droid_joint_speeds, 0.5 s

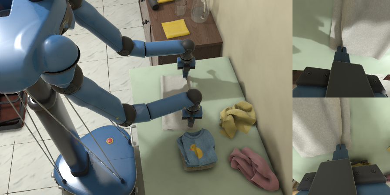R joints -11 22 70 0 -92 -72, 558 -120 827, 0 0 -100, 99 -11 0, 2. L joints -2 27 62 0 -89 -94, 594 195 828, 0 0 -100, -99 12 0, 2. Torso joints 735. Base. Camera 297 -898 2172, 4 58 -81, 99 -13 -5

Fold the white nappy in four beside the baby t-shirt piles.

[0.00, 0.01, -0.01, 0.00, -0.01, 0.00, 1.00, 0.00, -0.01, 0.01, 0.00, -0.01, 0.00, 1.00, 0.000, 0.000, 0.000, 0.000]
